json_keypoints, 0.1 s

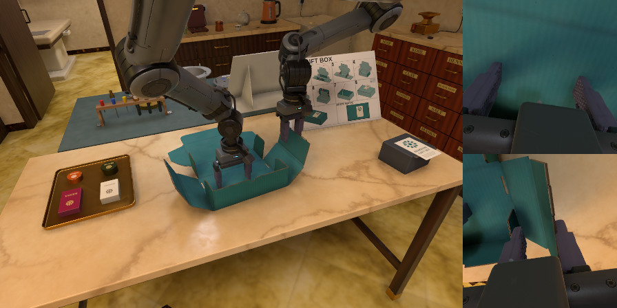R 232 -177 934, 0 -1 -100, -35 -94 1, 40. L 316 10 815, 0 0 -100, -35 -94 0, 94. Base. Camera -209 485 1402, 61 -55 -57, -69 -72 -4
{"right": {"points": [232.2, -176.2, 1053.8, 242.4, -148.7, 933.7, 221.6, -204.9, 934.0]}, "left": {"points": [315.4, 10.5, 934.8, 296.0, -42.9, 814.9, 335.7, 63.5, 814.8]}, "base": [0.0, 0.0, 0.000]}

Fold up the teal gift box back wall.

{"right": {"points": [231.1, -177.4, 1053.1, 241.3, -149.7, 933.0, 220.5, -205.9, 933.2]}, "left": {"points": [312.1, 13.1, 925.8, 292.2, -40.7, 806.0, 332.1, 65.9, 805.6]}, "base": [-0.1, -0.1, 0.000]}
